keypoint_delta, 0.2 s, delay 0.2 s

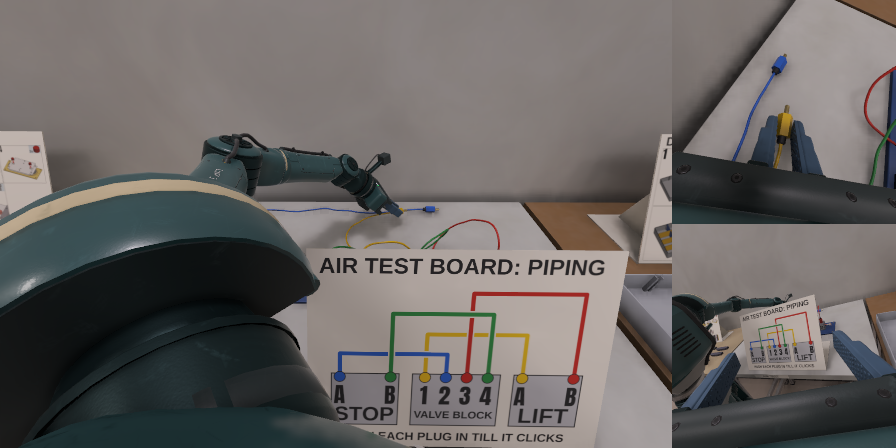R 435 207 -148, -39 10 91, 91 16 37, 110. L 164 498 656, 71 68 17, 24 -1 -97, 17. Base. Head 55 40. Camera 542, 0 64 77, 100 0 0

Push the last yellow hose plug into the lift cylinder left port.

R500500500 L501404501496499515504499482 B500500500 E499500
